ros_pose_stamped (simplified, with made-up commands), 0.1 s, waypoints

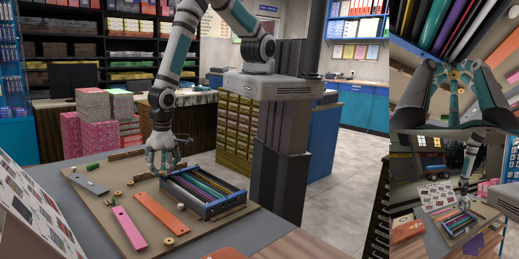R 507 195 78, 0 0 -100, 100 -2 0, 30, tips 0 -23 146, 21 -7 146, 14 18 146, -14 19 147, -22 -8 147. Base. Camera 689 1080 485, -30 -91 -27, -95 31 2
pose: {position: {x: 0.5068, y: 0.1948, z: 0.0784}, orientation: {x: 0.714, y: 0.700, z: 0.001, w: 0.001}}
gripper: {position: 0.0300}
thumb: {thumb_x: 0.0000, thumb_y: -0.0227, thumb_z: 0.1465}
index: {index_x: 0.0215, index_y: -0.0073, index_z: 0.1463}
middle: {middle_x: 0.0135, middle_y: 0.0182, middle_z: 0.1464}
ring: {ring_x: -0.0139, ring_y: 0.0191, ring_z: 0.1467}
little: {little_x: -0.0224, little_y: -0.0076, little_z: 0.1471}
base: {forward: 0.0000, left: 0.0000, turn_left: 0.000}

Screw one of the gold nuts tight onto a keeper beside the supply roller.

pose: {position: {x: 0.5063, y: 0.1952, z: 0.0785}, orientation: {x: 0.534, y: 0.845, z: 0.001, w: 0.001}}
thumb: {thumb_x: 0.0000, thumb_y: -0.0230, thumb_z: 0.1461}
index: {index_x: 0.0219, index_y: -0.0075, index_z: 0.1457}
middle: {middle_x: 0.0137, middle_y: 0.0182, middle_z: 0.1463}
ring: {ring_x: -0.0139, ring_y: 0.0193, ring_z: 0.1466}
little: {little_x: -0.0217, little_y: -0.0072, little_z: 0.1460}
base: {forward: 0.0007, left: -0.0002, turn_left: 0.000}
